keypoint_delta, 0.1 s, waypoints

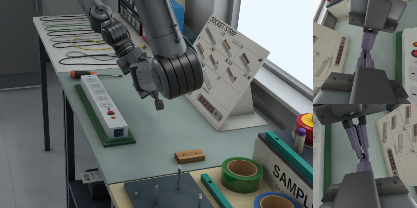R 25 678 1457, 14 66 74, 81 -50 29, 3. L 8 664 1481, 58 66 -48, -81 50 -29, 7. Base. Camera 786, 2 44 90, 100 -5 0

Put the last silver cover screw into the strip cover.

R500499501491507495510496502 L501499499502499502491507498 B501500500
